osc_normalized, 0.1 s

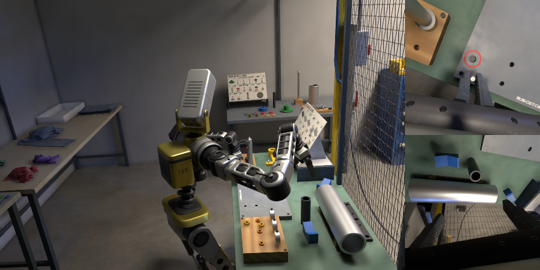R 392 -339 1099, 41 0 -91, 13 99 6, 110. L 412 213 873, 23 -7 -97, -31 -95 0, 11. Base. Camera -523 -1325 1775, 39 85 -35, 89 -45 -10

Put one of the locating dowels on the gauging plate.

[0.000, 0.000, 0.000, 0.000, 0.000, 0.000, -1.00, -0.064, -0.112, -0.007, -0.005, -0.001, -0.011, 1.00, 0.000, 0.000, 0.000]
